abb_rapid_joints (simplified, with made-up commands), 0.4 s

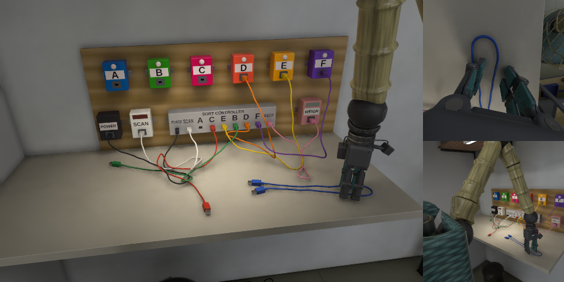R joints 171 34 -92 133 38 -17 -111, 52 -689 22, 0 0 -100, 30 95 0, 41. Torso joints 608. Base. Camera 386 39 527, 6 -89 -44, -100 -6 -3
MoveAbsJ [170.6,33.6,-91.5,132.9,38.3,-17.0,-110.7], v10, fine, tool0;
g_MoveTo 40.8;
Set_torso [608.2];
Set_base [0.0,0.0,0.0];

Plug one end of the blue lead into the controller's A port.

MoveAbsJ [167.8,32.0,-91.4,133.2,41.7,-19.6,-113.6], v40, fine, tool0;
g_MoveTo 42.2;
Set_torso [609.2];
